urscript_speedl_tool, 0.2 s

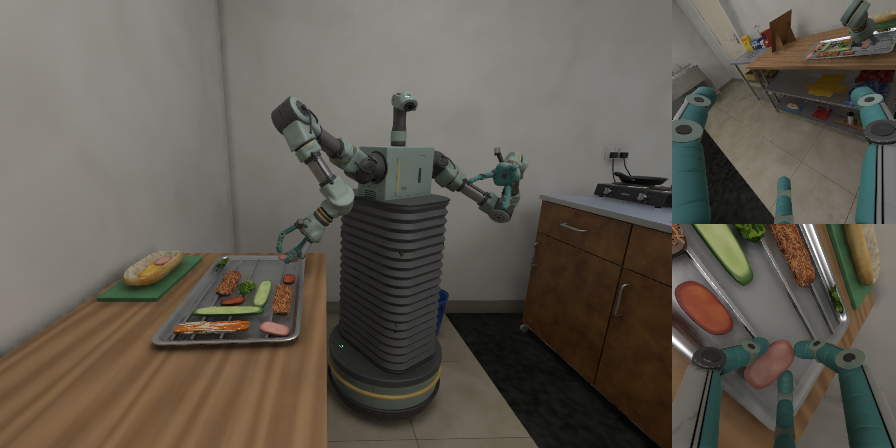R -152 332 939, -70 71 -4, -40 -35 85, 34, tips 0 -27 147, 17 10 145, -23 15 147. L 545 134 1089, -63 27 -73, -78 -12 62, 142, tips 0 82 147, 71 -41 147, -71 -41 147. Base. Camera 389, 0 24 97, 100 -1 0

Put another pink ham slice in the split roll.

speedl(in_tool([0.034, 0.023, -0.041, 0.00, 0.00, 0.00]), a=5) # right
rq_move(221) # right
set_thumb([0.000, 0.000, 0.000]) # right
set_index([0.000, 0.000, 0.000]) # right
set_middle([0.000, 0.000, 0.000]) # right
speedl(in_tool([0.000, 0.000, 0.000, 0.00, 0.00, 0.00]), a=5) # left
rq_move(0) # left
set_thumb([0.000, 0.000, 0.000]) # left
set_index([0.000, 0.000, 0.000]) # left
set_middle([0.000, 0.000, 0.000]) # left
set_base([0.000, 0.000, 0.00])
